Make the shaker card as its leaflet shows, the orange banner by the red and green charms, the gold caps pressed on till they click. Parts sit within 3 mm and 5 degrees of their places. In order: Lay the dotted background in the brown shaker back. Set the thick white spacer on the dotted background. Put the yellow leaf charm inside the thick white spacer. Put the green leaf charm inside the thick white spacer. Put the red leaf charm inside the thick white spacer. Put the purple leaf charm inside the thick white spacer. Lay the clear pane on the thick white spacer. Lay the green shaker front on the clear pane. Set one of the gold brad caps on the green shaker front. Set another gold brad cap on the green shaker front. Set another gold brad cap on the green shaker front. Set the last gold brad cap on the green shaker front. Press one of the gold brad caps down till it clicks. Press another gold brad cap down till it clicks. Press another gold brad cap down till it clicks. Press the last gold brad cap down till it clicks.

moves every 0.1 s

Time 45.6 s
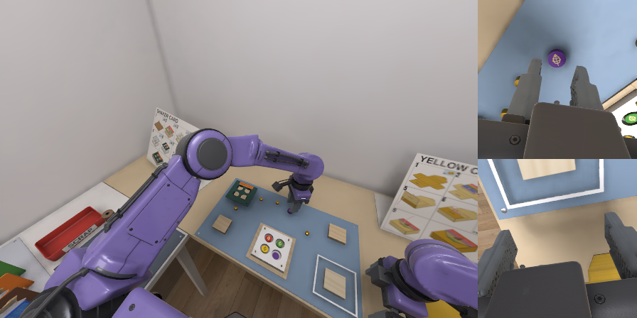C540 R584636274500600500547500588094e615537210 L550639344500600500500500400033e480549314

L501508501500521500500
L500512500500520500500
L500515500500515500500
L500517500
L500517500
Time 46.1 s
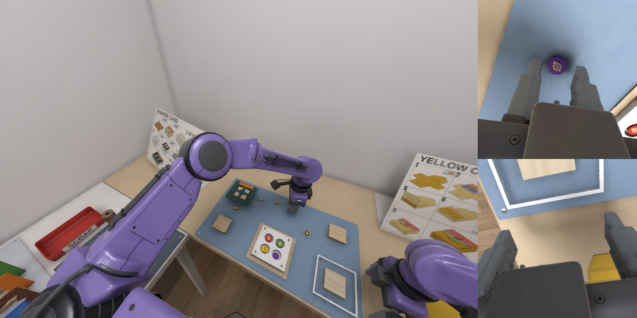C540 R584636274500600500547500588094e615537210 L550643344500600500478500402033e480552316

L500514500
L500510500500501500483
hold
hold
hold
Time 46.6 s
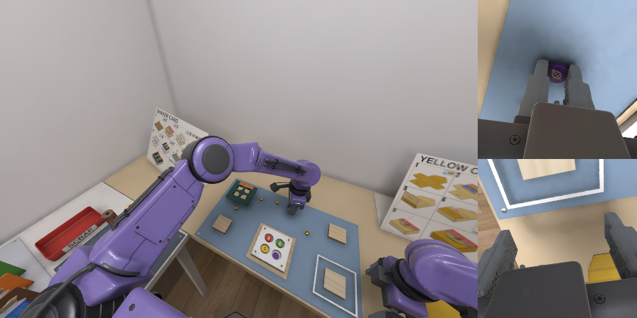C540 R584636274500600500547500588094e615537210 L550647344500600500477500403020e480554316

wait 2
L499495499
L499487498500499500500
L496477492500496500500
L491471484500493500500
L483474469500488500500
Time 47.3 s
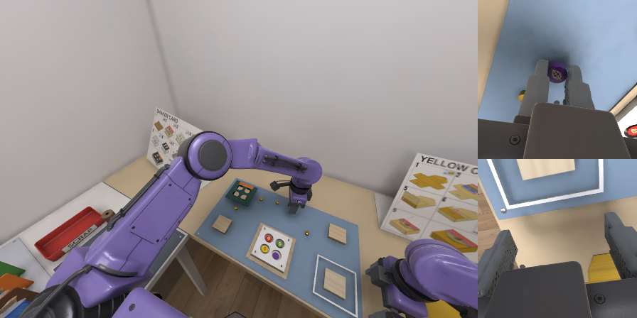C540 R584636274500600500547500588094e615537210 L549642342500600500479500402020e479550315

L476481456500483500500e481457485
L471490445500480500500e481456481
L468495440499478501500
L466498438499478501500
L466500438499477501500
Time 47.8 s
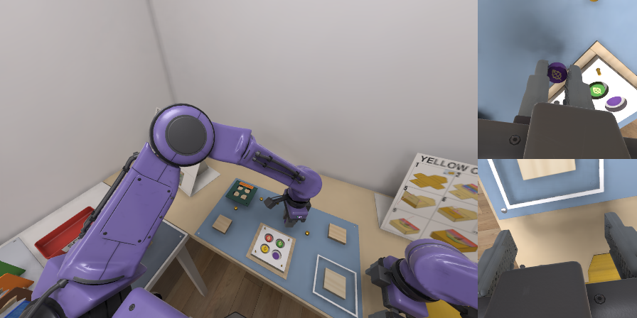C540 R584636274500600500547500588094e615537210 L540637324500600501503501400020e473534308

L466503439499478500500
L468507442499478500500
L474514453499482500500
L481520466499487501500
L489520481500492501500
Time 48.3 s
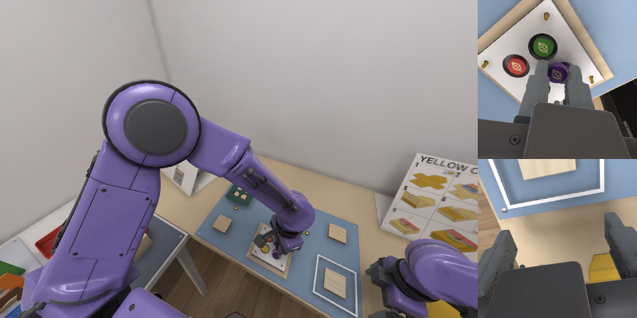C540 R584636274500600500547500588094e615537210 L529640304500600500528500404020e472523297

L495516491
L498510497500498500500
hold
hold
hold
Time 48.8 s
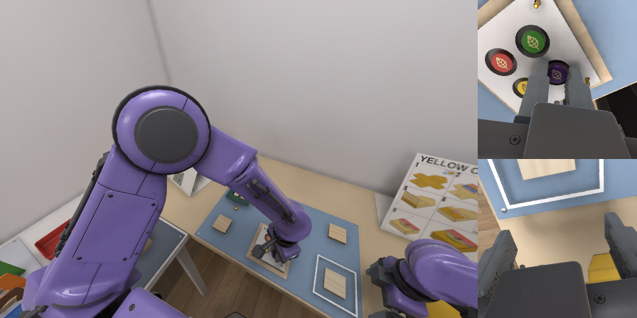C540 R584636274500600500547500588094e615537210 L528644302500600500532500405020e475524295

hold
L500500500500500500513
hold
hold
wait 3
L500495500500501500500
